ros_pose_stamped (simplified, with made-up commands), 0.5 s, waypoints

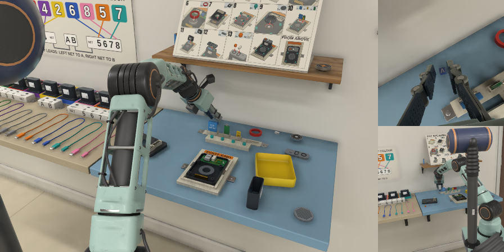R 736 287 44, 69 -2 -73, -4 -100 -2, 26. Base. Camera -148 -317 578, 68 56 -48, 63 -77 -1
pose: {position: {x: 0.7356, y: 0.2870, z: 0.0444}, orientation: {x: 0.929, y: -0.023, z: 0.370, w: 0.001}}
gripper: {position: 0.0259}
base: {forward: 0.0000, left: 0.0000, turn_left: 0.000}

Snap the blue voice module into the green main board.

pose: {position: {x: 0.7456, y: 0.2871, z: 0.0279}, orientation: {x: 0.928, y: -0.027, z: 0.371, w: 0.009}}
gripper: {position: 0.0209}
base: {forward: 0.0000, left: -0.0001, turn_left: 0.000}
